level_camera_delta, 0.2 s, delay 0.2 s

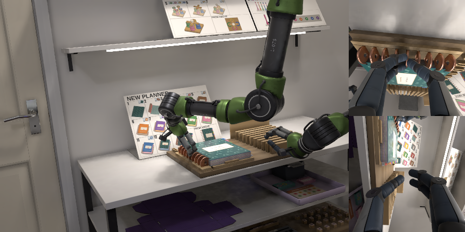R 317 393 1329, -57 -2 82, -14 -98 -12, 9, tips 0 -14 145, 12 12 147, -12 12 146. L 27 448 1437, 39 91 14, -38 2 92, 0, tips 0 8 144, 12 -7 146, -12 -8 146. Base. Camera 1295, -2 21 98, 100 8 0

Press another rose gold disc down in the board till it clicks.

R500500500500500500501t500500500i500500500m500500500 L502508500499500501500t500474484i500524486m500522488 B500500500
